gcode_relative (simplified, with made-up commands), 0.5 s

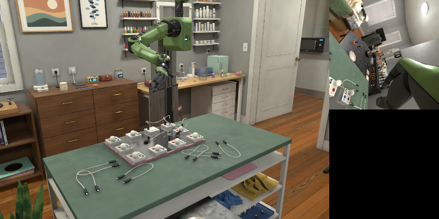R 424 -710 1126, -6 -69 -72, 83 -44 35, 12, tips 15 28 125, 15 66 126, 6 44 74, -10 40 66. Base. Camera 1286 -1674 1415, -61 73 -29, 77 64 -2

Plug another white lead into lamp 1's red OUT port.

G91 G1 X-16.2 Y-46.0 Z12.5 A-8.7 B15.9 C3.0 S12.1
